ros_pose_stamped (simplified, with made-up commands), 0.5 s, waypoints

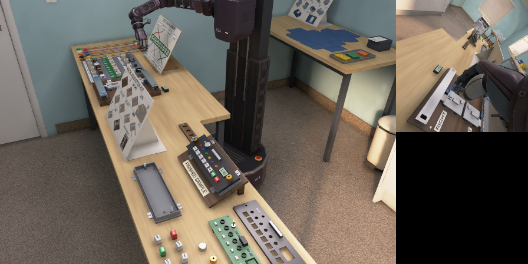R 388 -369 979, 1 2 -100, 33 94 2, 2, tips 11 31 104, 21 45 106, 4 47 105, -8 33 49, -17 32 45. Base. Camera 1486 1303 1707, -56 -62 -55, -74 67 0
pose: {position: {x: 0.3879, y: -0.3688, z: 0.9793}, orientation: {x: 0.166, y: 0.986, z: 0.008, w: 0.002}}
gripper: {position: 0.0023}
thumb: {thumb_x: 0.0109, thumb_y: 0.0314, thumb_z: 0.1040}
index: {index_x: 0.0210, index_y: 0.0453, index_z: 0.1056}
middle: {middle_x: 0.0045, middle_y: 0.0474, middle_z: 0.1054}
ring: {ring_x: -0.0081, ring_y: 0.0331, ring_z: 0.0492}
little: {little_x: -0.0172, little_y: 0.0323, little_z: 0.0454}
base: {forward: 0.0000, left: 0.0000, turn_left: 0.000}

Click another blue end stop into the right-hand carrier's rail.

pose: {position: {x: 0.3892, y: -0.3724, z: 0.9770}, orientation: {x: 0.166, y: 0.986, z: 0.010, w: 0.001}}
gripper: {position: 0.0000}
thumb: {thumb_x: 0.0153, thumb_y: 0.0529, thumb_z: 0.0944}
index: {index_x: 0.0174, index_y: 0.0334, index_z: 0.1005}
middle: {middle_x: 0.0043, middle_y: 0.0377, middle_z: 0.1004}
ring: {ring_x: -0.0082, ring_y: 0.0333, ring_z: 0.0487}
little: {little_x: -0.0167, little_y: 0.0322, little_z: 0.0457}
base: {forward: -0.0002, left: 0.0332, turn_left: -0.078}
